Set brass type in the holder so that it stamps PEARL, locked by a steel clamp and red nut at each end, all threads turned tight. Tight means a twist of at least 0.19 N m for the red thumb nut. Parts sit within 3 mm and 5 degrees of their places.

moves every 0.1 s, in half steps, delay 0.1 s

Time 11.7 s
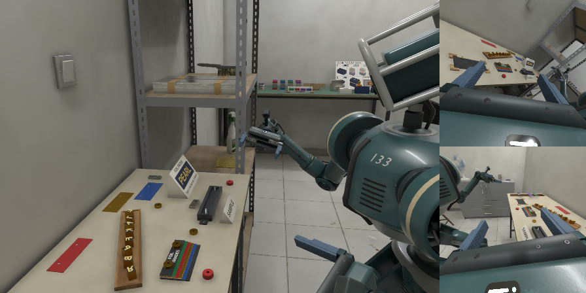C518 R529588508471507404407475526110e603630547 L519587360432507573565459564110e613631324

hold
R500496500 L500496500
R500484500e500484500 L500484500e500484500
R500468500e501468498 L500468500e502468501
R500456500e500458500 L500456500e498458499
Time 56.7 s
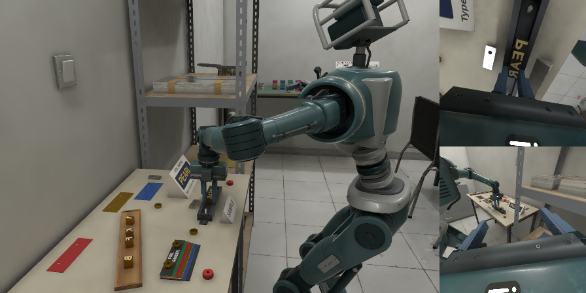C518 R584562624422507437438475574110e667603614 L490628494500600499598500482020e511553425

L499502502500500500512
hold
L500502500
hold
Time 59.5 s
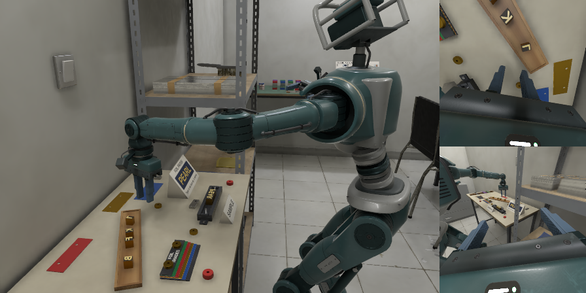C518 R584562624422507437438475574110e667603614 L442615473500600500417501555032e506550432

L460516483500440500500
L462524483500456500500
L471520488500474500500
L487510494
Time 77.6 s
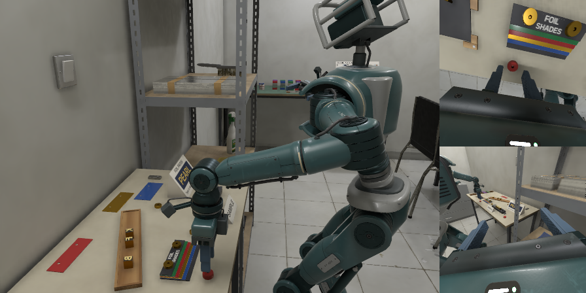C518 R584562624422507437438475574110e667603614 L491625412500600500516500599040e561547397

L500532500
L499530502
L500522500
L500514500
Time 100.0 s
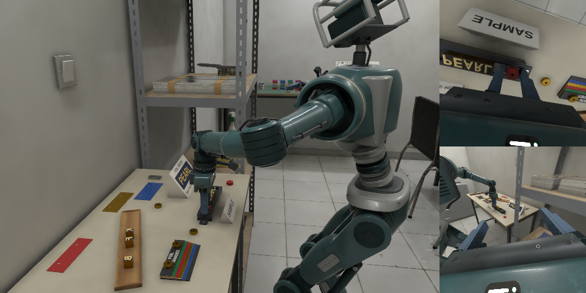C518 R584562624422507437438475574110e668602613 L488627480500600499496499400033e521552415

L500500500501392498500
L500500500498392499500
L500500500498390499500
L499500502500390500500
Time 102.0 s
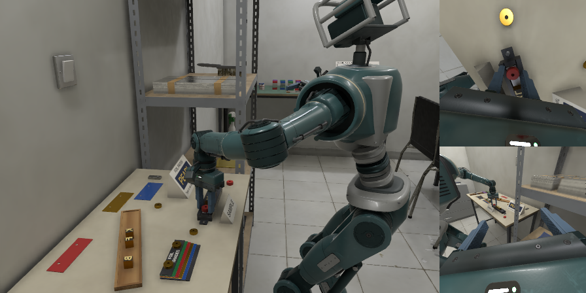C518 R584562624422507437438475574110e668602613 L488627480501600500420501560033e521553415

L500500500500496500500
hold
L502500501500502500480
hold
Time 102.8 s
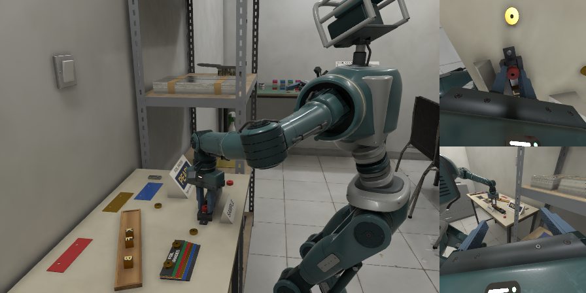C518 R584562624422507437438475574110e668602613 L488627480501600499418501558025e521553415

L500500500500588500500
L500500500500604500500
L500500500500608500500
L500500500500608500500
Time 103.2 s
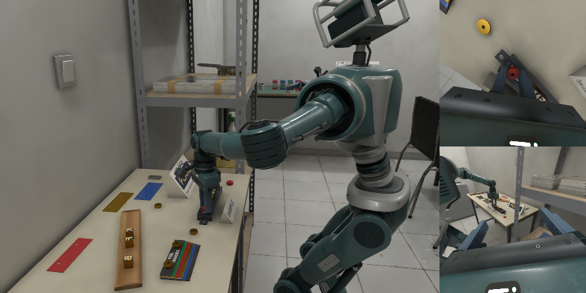C518 R584562624422507437438475574110e668602613 L488627480501600499469501595025e521553415

L500500500500612500500
L500500500500610500500
L500500500500610500500
L500500500500610500500
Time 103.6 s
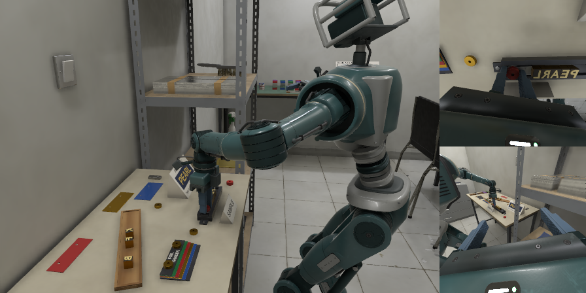C518 R584562624422507437438475574110e668602613 L488627480501600499550500587025e521554415

L500500500500610500500
L500500500500608500500
L500500500500610500500
L500500500500608500500
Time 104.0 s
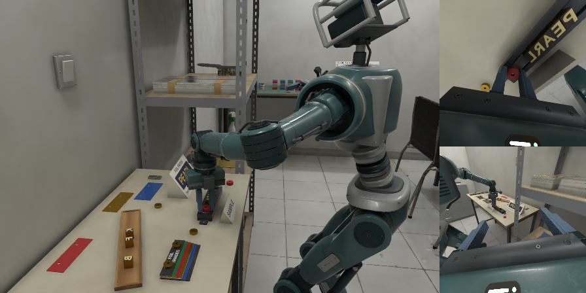C518 R584562624422507437438475574110e668602613 L488627480501600499598499520025e521554415

L500500500500610500500
L500500500501610498500
L500500500501608498500
L500500500500608500500
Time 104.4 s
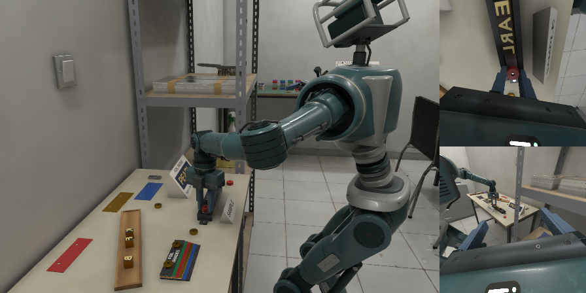C518 R584562624422507437438475574110e668602613 L488627480501600499580499441025e521554415

L500500500500608500500
L500500500500610500500
L500500500500610500500
L500500500502608501500
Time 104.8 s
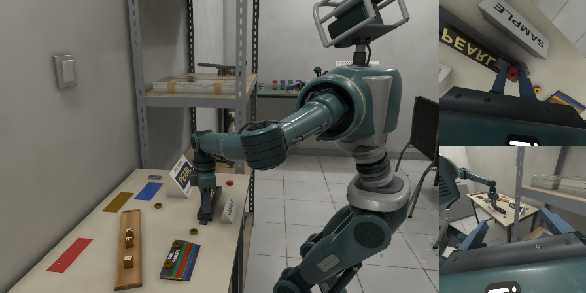C518 R584562624422507437438475574110e668602613 L488627480501600499510499401025e521554415

L500500500502608501500
L500500500500610500500
L500500500500600500500
L500500500500564500500
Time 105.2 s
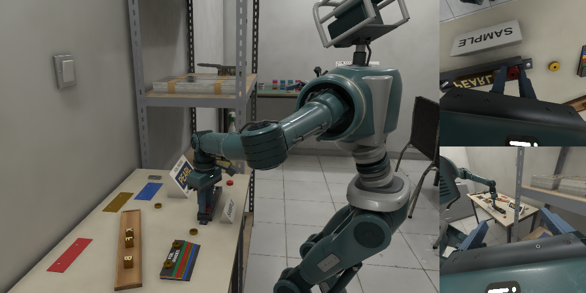C518 R584562624422507437438475574110e668602613 L488627480501600500434500425025e521554415

hold
hold
L500500500500500500500
L500500500500500500510
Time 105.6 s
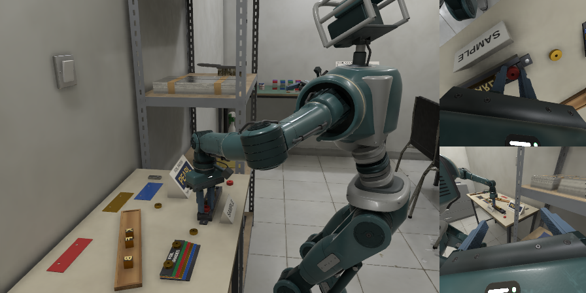C518 R584562624422507437438475574110e668602613 L488627480501600500421500438025e521554415

L500500500500500500509
hold
hold
L500500500500492500500
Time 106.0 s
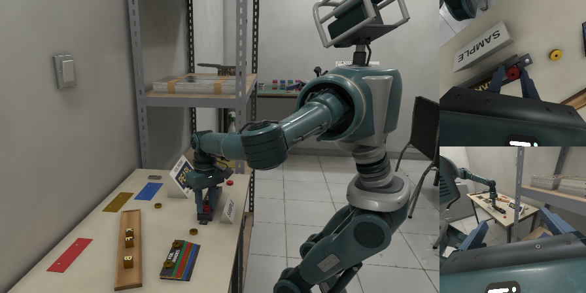C518 R584562624422507437438475574110e668602613 L488627480501600500421500438034e521554415

L500500500500456500500
L500500500500416500500
L500500500500400500500
L500500500500396500500
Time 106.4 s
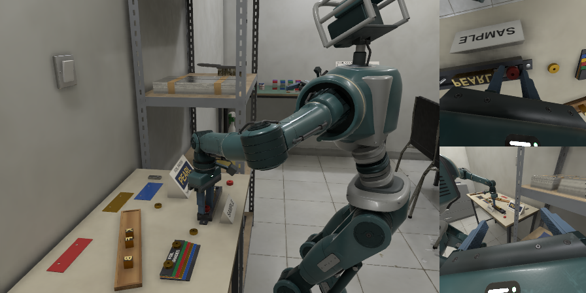C518 R584562624422507437438475574110e668602613 L488627480501600500454500411034e521554415

L500500500500396500500
L500500500501396498500
L500500500501394498500
L500500500500394500500
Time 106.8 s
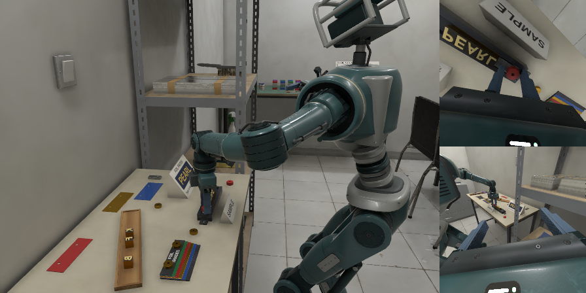C518 R584562624422507437438475574110e668602613 L488627480501600500532500405034e521554415

L500500500500396500500
L500500500500396500500
L500500500498394499500
L500500500500394500500
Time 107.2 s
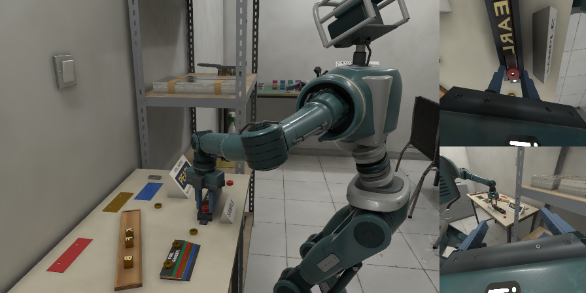C518 R584562624422507437438475574110e668602613 L488627480501600500590499457034e521554415

L500500500500396500500
L501500498500398500500
L500502500500396500500
L500500500500394500500
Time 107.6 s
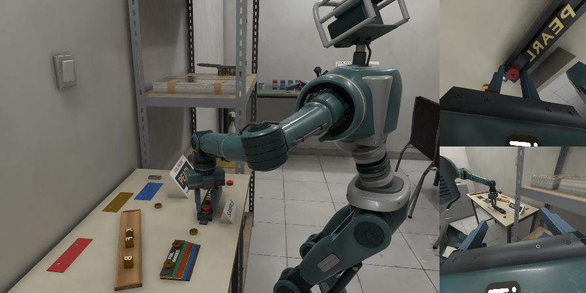C518 R584562624422507437438475574110e668602613 L488627480501600500594499535034e521554415

L500500500500394500500
L500500500500396500500
L500500500500396500500
L500500500500396500500
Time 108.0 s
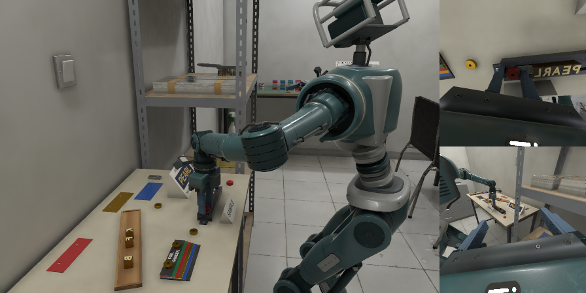C518 R584562624422507437438475574110e668602613 L488627480501600500540500592034e521555415

L500500500500394500500
L500500500500394500500
L500500500500396500500
L500500500500396500500
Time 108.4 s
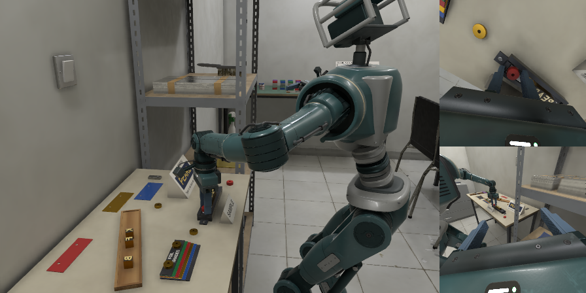C518 R584562624422507437438475574110e668602613 L488627480500600500462500592034e521555415

L500500500501394498500
L500500500501402498500
L500500500498440499500
L500500500498480499500
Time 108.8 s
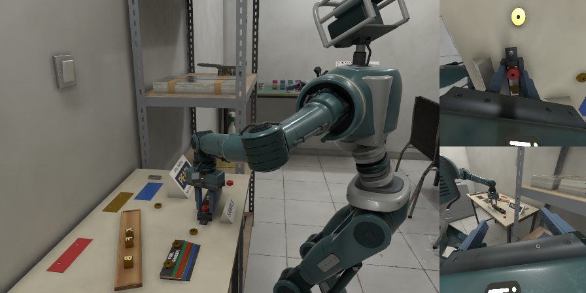C518 R584562624422507437438475574110e668602613 L488627480501600500410501543034e522555415

hold
hold
L500500500500500500479
hold
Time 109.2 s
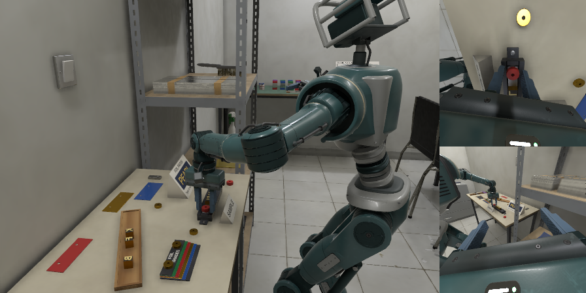C518 R584562624422507437438475574110e668602613 L488628480501600500408501539034e521555415

hold
hold
L500500500500508500500
L500500500500546500500
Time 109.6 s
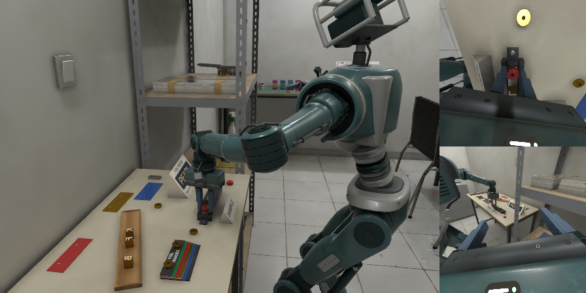C518 R584562624422507437438475574110e668602613 L488628480501600500408501540025e521555415

L500500500500584500500
L500500500502602501500
L500500500502604501500
L500500500500604500500e497494500
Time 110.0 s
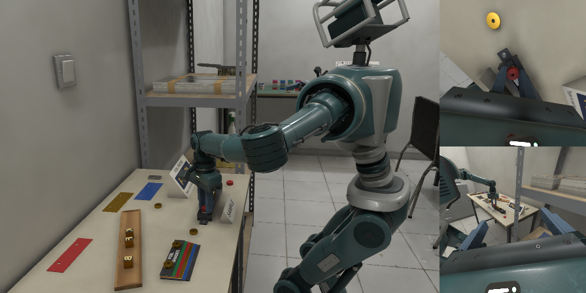C518 R584562624422507437438475574110e668602613 L488628480501600500449501586025e521555415

L500500500500604500500
L500500500502606501500
L500500500502606501500
L500500500500604500500
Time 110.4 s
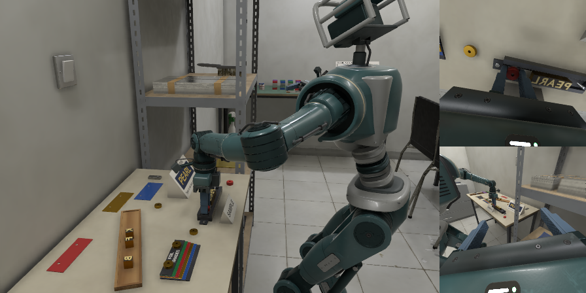C518 R584562624422507437438475574110e668602613 L488628480501600500527500596025e521555415

L500500500500604500500
L500500500500604500500
L501500498500604500500
L501500498500606500500
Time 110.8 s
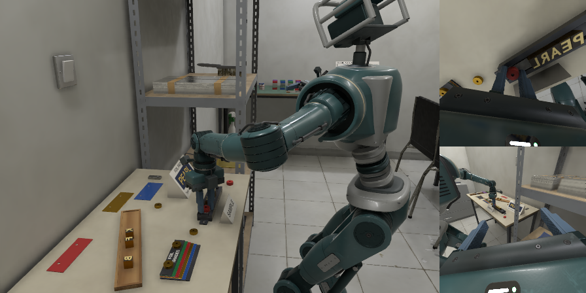C518 R584562624422507437438475574110e668602613 L488628480501600499588499548025e521555415

L500500500500606500500
L500500500500604500500
L500500500500604500500
L500500500500604500500
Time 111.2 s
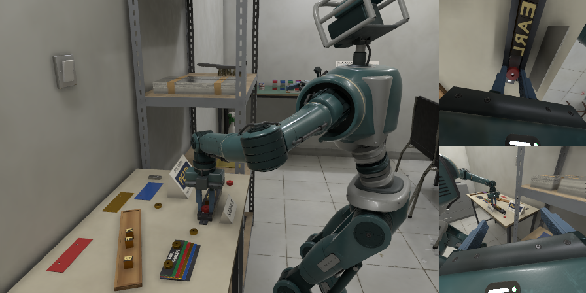C518 R584562624422507437438475574110e668602613 L488628480501600499595499470025e521555415

L500500500500604500500
L500500500500604500500
L500500500500606500500
L500500500500606500500
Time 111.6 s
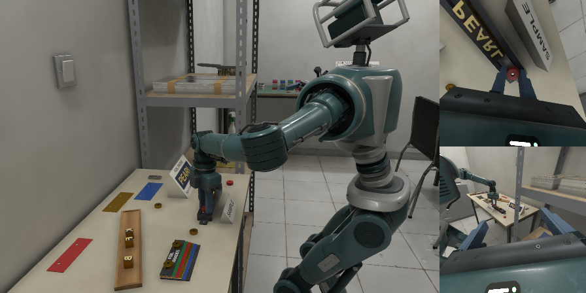C518 R584562624422507437438475574110e668602613 L488628480501600499545499411025e521555415

L500500500500606500500
L500500500500606500500
L500500500501606498500
L500500500501606498500
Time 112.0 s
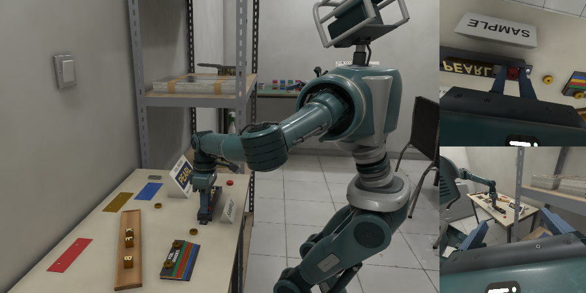C518 R584562624422507437438475574110e668602613 L488628480501600499467500406025e521555415

L500500500500598500500
L500500500502562501500
L500500500502522501500
hold
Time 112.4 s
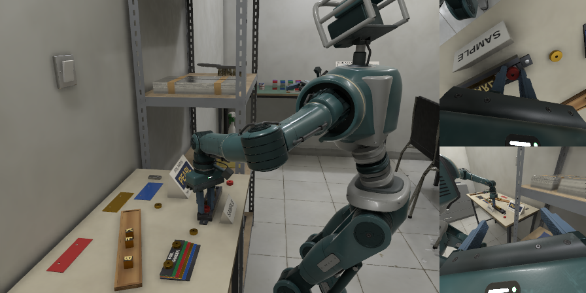C518 R584562624422507437438475574110e668602613 L488628480501600500422501438025e521555415

hold
L500500500500500500510
L500500500500500500509
hold
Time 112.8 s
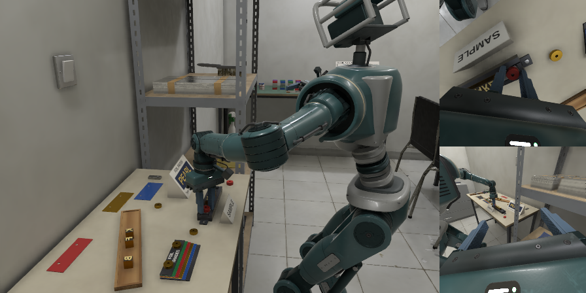C518 R584562624422507437438475574110e668602613 L488628480501600500421501438033e521554415

hold
L500486500
L500464500
L496440499500490500500
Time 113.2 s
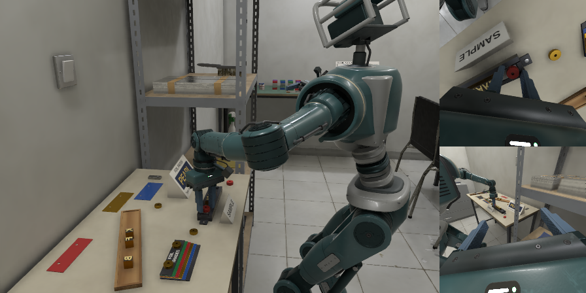C518 R584562624422507437438475574110e668602613 L488625480501600500421501438034e521554415

L486424499498472499500
L472418501500460500500
L459426501500454500500
L444444499500452500500e477508520
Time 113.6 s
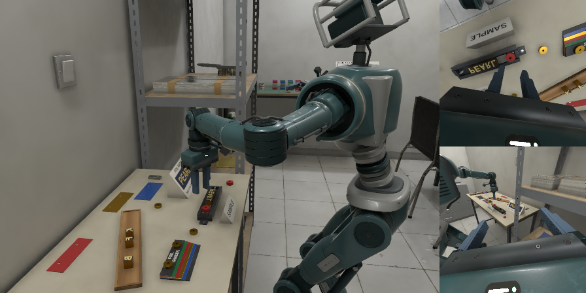C518 R584562624422507437438475574110e668602613 L483609480500600500437500422034e521552414

L430470501500454500500
L422488499500456500500
L422498499500458500500
L430500501502466501500
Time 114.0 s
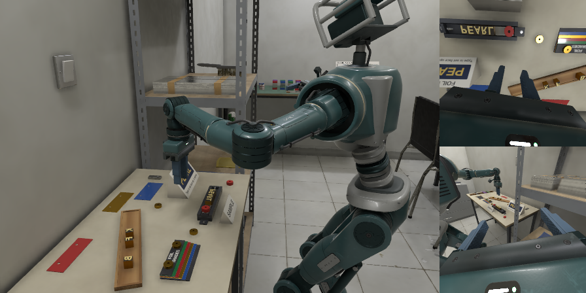C518 R584562624422507437438475574110e668602613 L467603480501600500468500405034e515555421

L446500501502478501500
L466500498499488502500
L486500499
hold
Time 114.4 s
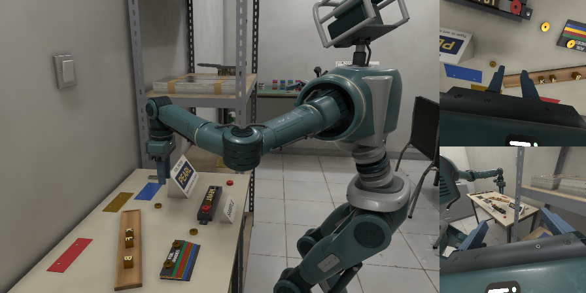C518 R584562624422507437438475574110e668602613 L457603479501600500483500401034e510559427

hold
B501498498
B504493490
B509485480
